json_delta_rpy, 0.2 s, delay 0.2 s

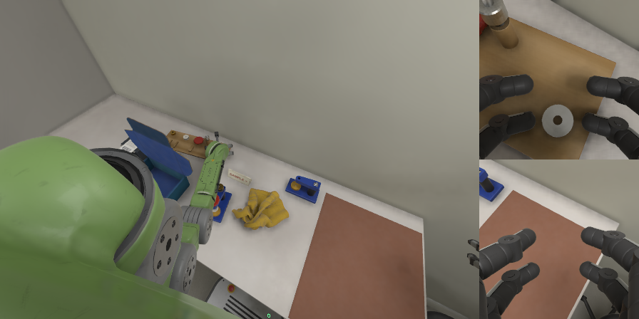R 492 -421 1162, 58 40 -71, 56 -83 0, 40, tips 18 -28 146, 18 28 147, -18 28 147, -18 -28 147. L 606 463 894, 55 40 -73, 59 -80 0, 42, tips 18 29 130, 18 -28 130, -18 -28 130, -18 29 130. Base. Head 31 52. Camera 98 38 1660, 53 31 -79, 51 -86 0

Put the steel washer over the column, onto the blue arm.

{"left": {"position": {"x": -0.4, "y": 0.2, "z": -4.2}}}
